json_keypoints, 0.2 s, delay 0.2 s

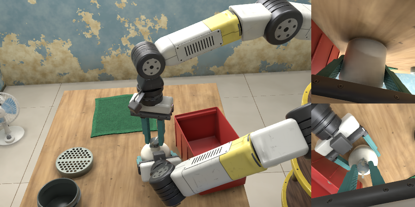R 765 82 131, 0 0 -100, 96 -27 0, 29. L 767 71 45, 15 -85 -50, 98 17 0, 89. Camera 723 835 797, 3 -81 -58, -100 0 -6
{"right": {"points": [765.1, 82.6, 251.3, 741.2, 88.9, 131.3, 788.3, 75.9, 131.2]}, "left": {"points": [749.0, 173.7, 105.1, 820.5, 80.7, 45.3, 713.6, 61.8, 45.3]}}

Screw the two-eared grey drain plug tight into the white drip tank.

{"right": {"points": [764.6, 82.6, 251.2, 758.7, 91.3, 131.3, 769.5, 74.0, 131.2]}, "left": {"points": [749.2, 173.1, 104.6, 818.0, 79.7, 44.8, 716.9, 61.7, 44.6]}}
